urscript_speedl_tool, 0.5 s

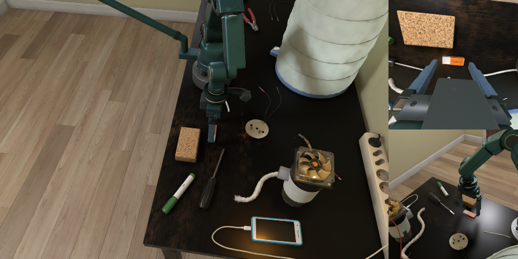R 54 730 534, -1 100 0, 15 0 99, 80. Camera 1519, -1 81 58, 100 1 0

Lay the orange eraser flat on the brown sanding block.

speedl(in_tool([0.000, 0.000, 0.028, 0.00, 0.00, 0.00]), a=5)
rq_move(0)
